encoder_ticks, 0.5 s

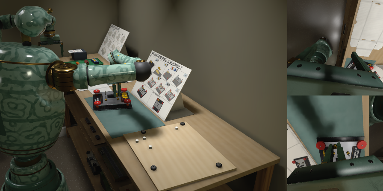R joints 103 49 -95 114 -123 104 -21, 461 -208 93, 0 0 -100, -81 59 0, 13. L joints 142 54 -118 108 148 -109 135, 463 286 239, 0 0 -100, 78 -62 0, 110. Torso joints 261. Base. Camera -659 -1074 720, 78 48 -41, 53 -85 1
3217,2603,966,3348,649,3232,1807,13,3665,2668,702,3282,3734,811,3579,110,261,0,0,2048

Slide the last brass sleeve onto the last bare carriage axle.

3206,2340,978,3115,654,3234,1831,0,3665,2669,702,3282,3735,811,3578,110,261,0,0,2048
